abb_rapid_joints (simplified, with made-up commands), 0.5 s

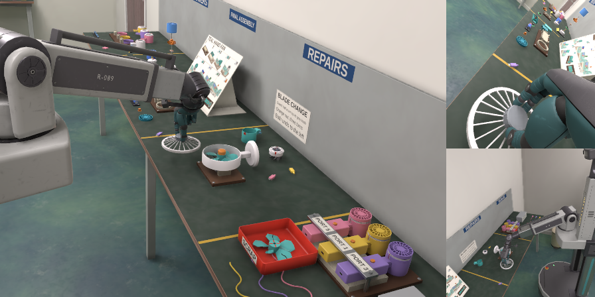R joints -14 72 99 36 -54 -70, 611 246 83, 0 -1 -100, 38 93 -1, 31, tips 15 24 122, 24 69 123, 6 70 123, -8 28 64, -17 31 56. Torso joints 696. Base. Camera -156 -884 712, 58 69 -44, 79 -62 7
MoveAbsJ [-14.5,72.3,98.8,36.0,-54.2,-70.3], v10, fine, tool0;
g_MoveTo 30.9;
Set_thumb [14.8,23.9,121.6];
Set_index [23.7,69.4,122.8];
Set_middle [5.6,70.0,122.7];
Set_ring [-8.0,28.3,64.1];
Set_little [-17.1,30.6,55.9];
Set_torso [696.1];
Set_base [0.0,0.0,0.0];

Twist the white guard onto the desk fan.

MoveAbsJ [-9.1,78.4,133.8,37.7,-75.1,-89.6], v300, fine, tool0;
g_MoveTo 16.1;
Set_thumb [18.0,52.3,111.1];
Set_index [21.7,53.6,119.2];
Set_middle [5.5,55.6,117.5];
Set_ring [-8.2,28.6,63.6];
Set_little [-16.6,30.7,57.3];
Set_base [-0.1,0.0,0.0];
